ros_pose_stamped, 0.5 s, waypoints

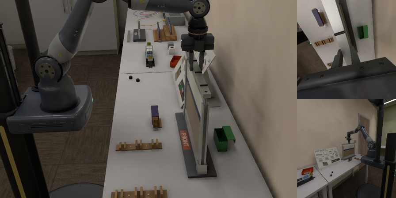R 608 -75 339, -1 0 -100, 100 1 -1, 24. Base. Camera 425 -1127 801, 0 87 -49, 100 -2 -4
pose: {position: {x: 0.6078, y: -0.0746, z: 0.3390}, orientation: {x: -0.704, y: -0.710, z: 0.002, w: 0.002}}
gripper: {position: 0.0235}
base: {forward: 0.0000, left: 0.0000, turn_left: 0.000}

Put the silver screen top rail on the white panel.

pose: {position: {x: 0.6080, y: -0.0747, z: 0.3137}, orientation: {x: -0.703, y: -0.711, z: 0.001, w: 0.003}}
gripper: {position: 0.0000}
base: {forward: -0.0001, left: -0.0002, turn_left: 0.000}
